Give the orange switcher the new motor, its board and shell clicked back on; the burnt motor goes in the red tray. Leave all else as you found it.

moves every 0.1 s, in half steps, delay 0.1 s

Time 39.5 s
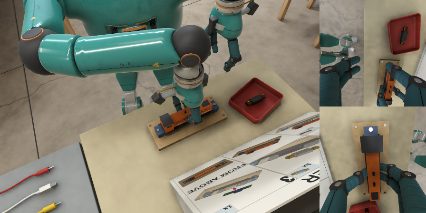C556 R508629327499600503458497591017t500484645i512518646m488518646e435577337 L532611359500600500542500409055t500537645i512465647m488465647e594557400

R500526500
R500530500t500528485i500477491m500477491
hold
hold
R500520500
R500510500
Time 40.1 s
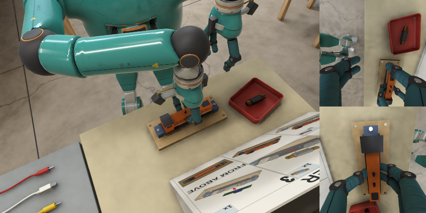C556 R508629327499600502458497591017t500484645i512518646m488518646e435577337 L532611359500600500542500409055t500537645i512465647m488465647e594557400

R500502500
R500496500
R500496500
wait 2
R500498500t500515494i500488496m500488496
R500500500t500501500i500499500m500499500
Rt500499500i500501500m500501500
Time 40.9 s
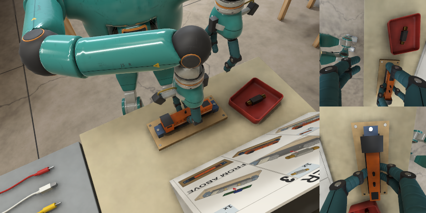C556 R508629327498600503458497591021t500482646i512520647m488520647e436577337 L532611359500600500542500409055t500537645i512465647m488465647e594557400

Rt500498500i500503500m500503500
Rt500497499i500503499m500503499
Rt500493500i500506500m500505500
Rt500493500i500504500m500504500
Ri500502500m500502500
R500498500t500496500i500503500m500503500
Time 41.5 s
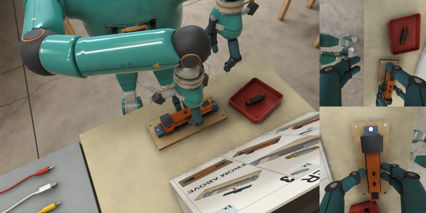C556 R508629327498600503458497591033t500475645i512525647m488525647e436577337 L532611359500600500542500409055t500537645i512465647m488465647e594557400

R500488500t500489500i500511500m500511500
R500474500t500485500i500515500m500515500
R496450503
R491432504t500493500
R473426511e478456504
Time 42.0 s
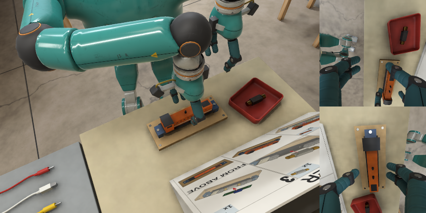C556 R507618328498600503458497591063t500460645i512539647m488539647e435572338 L532611359500600500542500409055t500537645i512465647m488465647e594557400

R454430518
R449446521
R454462518e453474498
R468476512e464472502
R481486507e476478504
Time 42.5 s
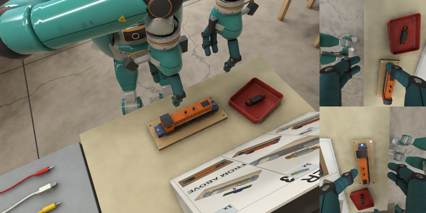C556 R496605332499600503458497591064t500459645i512540647m488540647e424563338 L532611359500600500542500409055t500537645i512465647m488465647e594557400

R491496504e492486503
hold
R500500500
hold
hold
